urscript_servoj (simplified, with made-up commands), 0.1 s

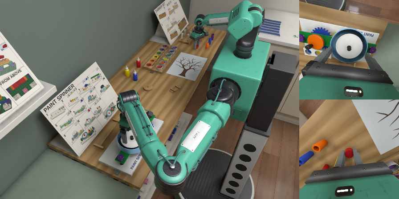R joints 66 94 -80 100 -91 76 -148, 428 -631 32, 0 0 -100, 43 90 0, 27. L joints 80 85 -76 127 91 -94 42, 415 412 137, 0 0 -100, 0 100 0, 110. Torso joints 678. Base. Camera 0 1052 1050, 33 -66 -68, -90 -44 0
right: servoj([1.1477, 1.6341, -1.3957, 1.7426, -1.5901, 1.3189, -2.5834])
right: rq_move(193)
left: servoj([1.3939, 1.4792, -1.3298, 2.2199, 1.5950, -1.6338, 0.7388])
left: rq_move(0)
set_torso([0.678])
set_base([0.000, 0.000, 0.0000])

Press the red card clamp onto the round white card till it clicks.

right: servoj([1.1834, 1.6516, -1.3285, 1.7591, -1.5695, 1.4205, -2.5860])
right: rq_move(252)
set_base([0.000, 0.000, 0.0001])
